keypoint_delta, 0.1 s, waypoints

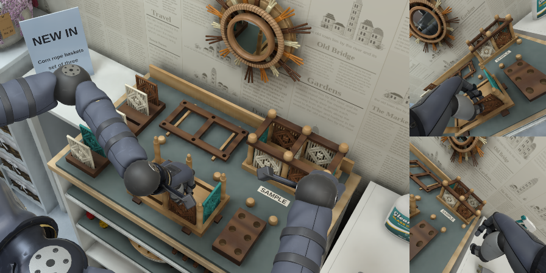R 237 914 585, 0 100 1, 46 -1 89, 9, tips 15 30 124, 15 64 125, 6 44 74, -10 40 66, -21 39 59. L -42 1010 668, 2 100 1, -54 2 -84, 3, tips 15 -38 124, 24 -55 126, 6 -56 125, -10 -43 56, -22 -42 51. Base. Camera 1931, 1 76 65, 100 -1 0

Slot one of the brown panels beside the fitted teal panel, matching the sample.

R500499500497500497502500505t499501500i500499500m500500500r500500500l500500500 L499508500503499504498499496t501496499i498502500m500503500r500500500l501502501 B500500500
